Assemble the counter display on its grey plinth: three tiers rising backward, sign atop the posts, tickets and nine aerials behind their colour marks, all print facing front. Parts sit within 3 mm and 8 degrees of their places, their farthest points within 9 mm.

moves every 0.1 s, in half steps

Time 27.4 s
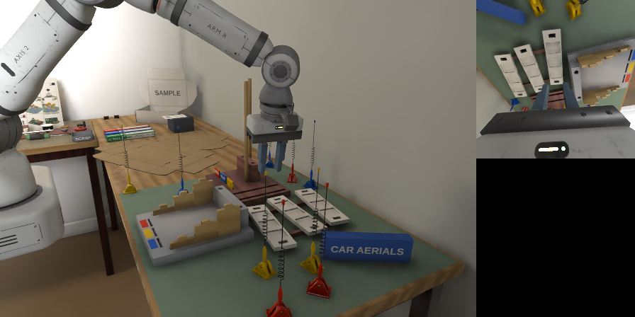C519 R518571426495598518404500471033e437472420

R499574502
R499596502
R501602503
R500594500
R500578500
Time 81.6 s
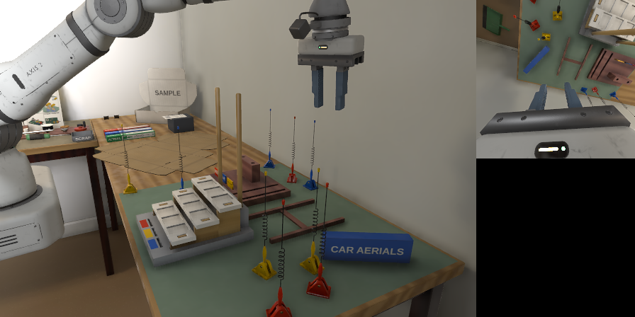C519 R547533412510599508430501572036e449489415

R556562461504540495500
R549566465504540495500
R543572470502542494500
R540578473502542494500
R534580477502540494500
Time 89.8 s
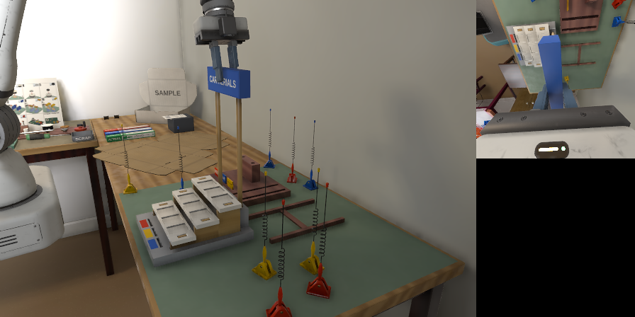C519 R495521438512597477590499543025e399448431

R500512500
R500512500
R500514500
R500514500
R500514500
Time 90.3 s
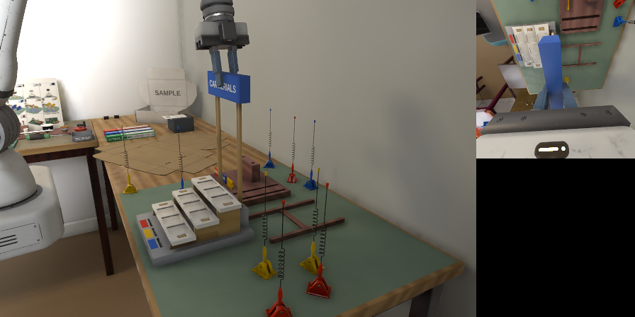C519 R495524439512597477590499543025e400448431

R500514500
R500514500
R500514500
R500512500
R500516500
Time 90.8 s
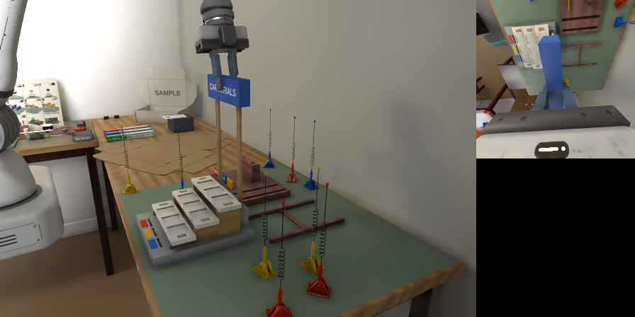C519 R495525439512597477590499543025e400449431

R500518500
R502500501
hold
hold
hold
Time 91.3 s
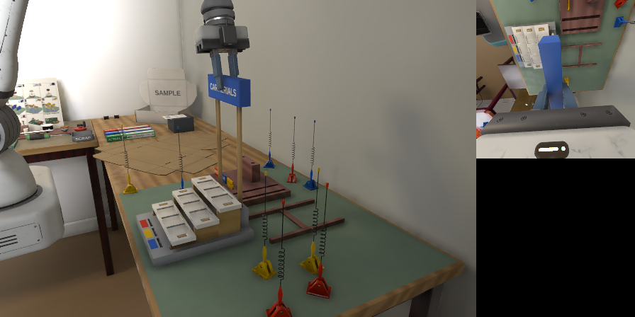C519 R495525439511597477590499543025e400449431

hold
hold
R500500500500500500511
hold
hold
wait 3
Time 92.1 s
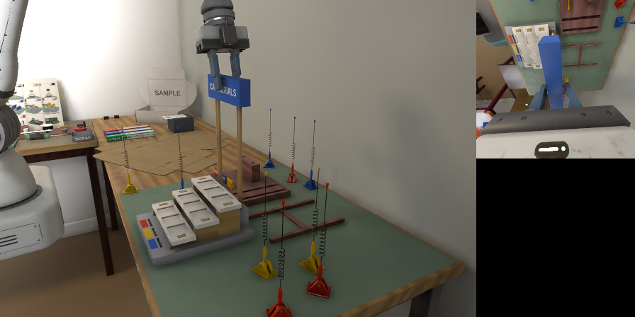C519 R495525439511597477590499543036e400449431

R500484500
R500466500
R498450499
R498444506
R495450522
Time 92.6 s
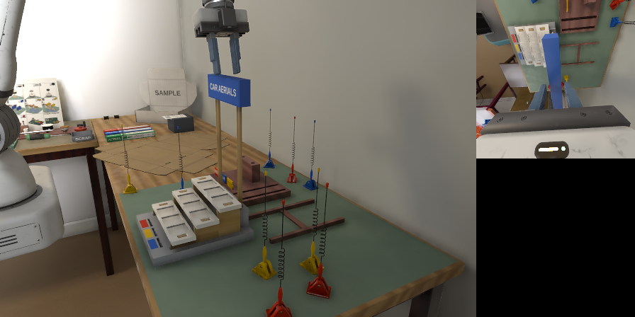C519 R495515439512597477590499543036e399448431

R492460544502500501500
R487478574505500504500
R484492596509500505500
R481508612511500506500
R480518615513500506500
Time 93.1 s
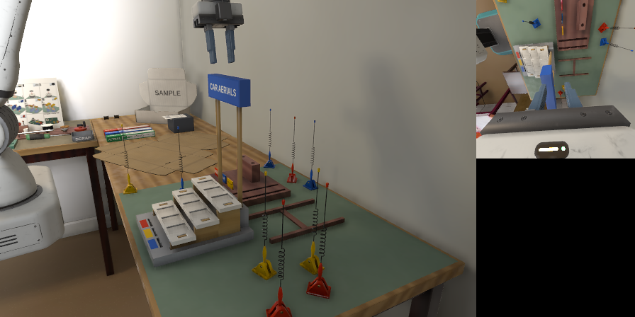C519 R491513461509598483590500543036e400449436

R480524609513500506500
R482528601513500506500
R484536589513500506500
R485544579513500506500
R486558569513500506500
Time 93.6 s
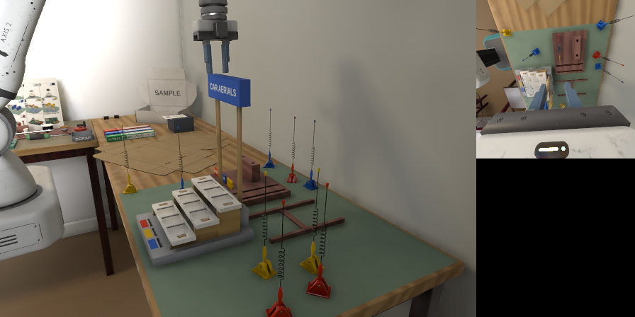C519 R487521484503600493590500543036e404452443

R488568565513500504500
R489582560513500504500
R489590553513500506500
R492598546513500506500
R492604539515500507500
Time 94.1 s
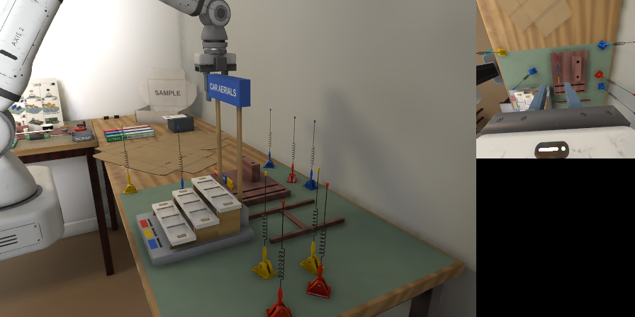C519 R485543498499600504590500543036e409456449

R492608533515500507500
R493612527515500507500
R495614522515500507500
R496614518515500507500
R496614513515500505500
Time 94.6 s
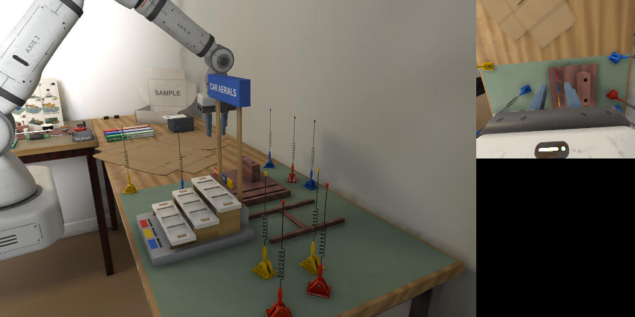C519 R483572504492598516590500543036e419464455

R497610510513500504500
R498598506510502503500
R499582504
R499560504502500501500
R499540502
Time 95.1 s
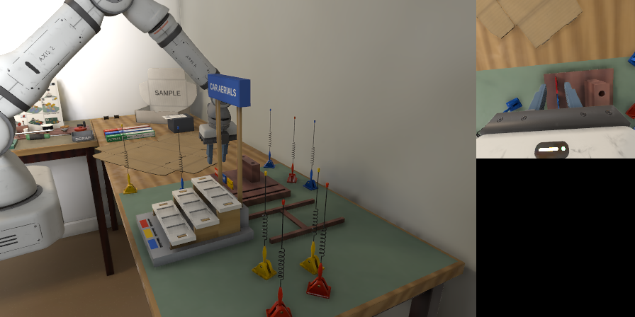C519 R483593505490597522590500543036e428473459

R500518500
hold
hold
R500500500
hold
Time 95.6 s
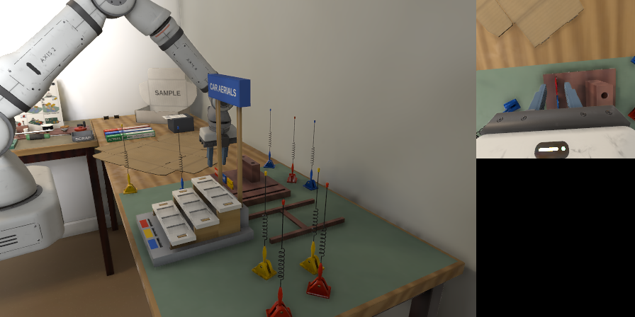C519 R483595505490597522590500543036e429474459

R500504500502500501477
R500512500
R500524500500500500500
R500532500
R500530500
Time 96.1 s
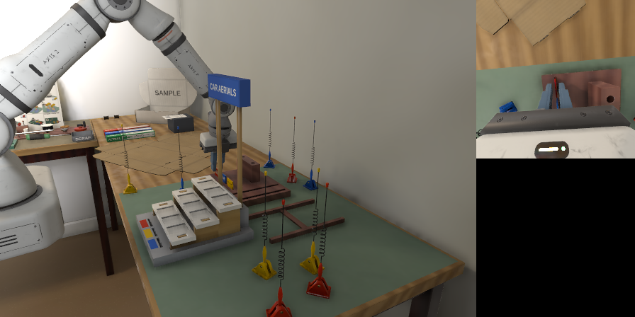C519 R483600506490597522590500543013e431477460

R500526500
R500518500
hold
hold
hold
hold
